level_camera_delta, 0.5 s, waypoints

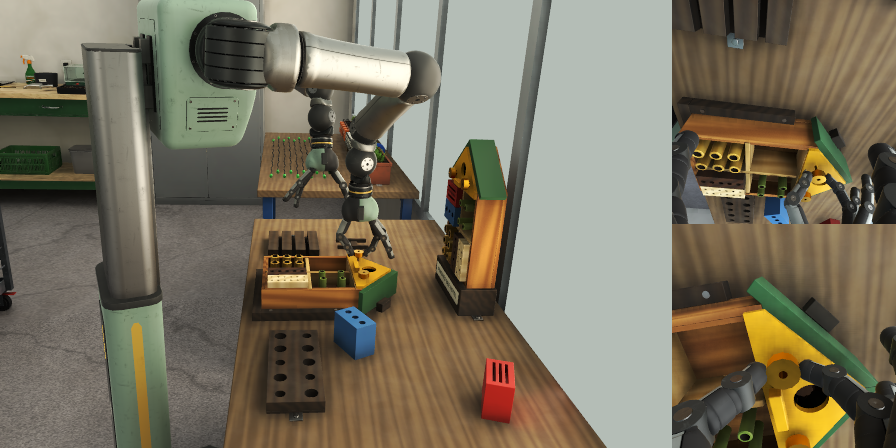R 80 554 1371, 3 100 -1, 100 -3 1, 22, tips 0 -21 145, 23 78 144, 0 18 146, -23 80 144. L -19 478 1533, 5 95 -30, 99 0 15, 126, tips 0 76 145, 23 -102 130, 0 -74 147, -23 -102 129. Base. Camera 659, 1 33 94, 100 -4 0

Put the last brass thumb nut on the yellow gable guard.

R499507499500500500485t500510497i500500500m500484494r500500500 L500500500500500500500t500500500i500500500m500499499r500500500 B500500500
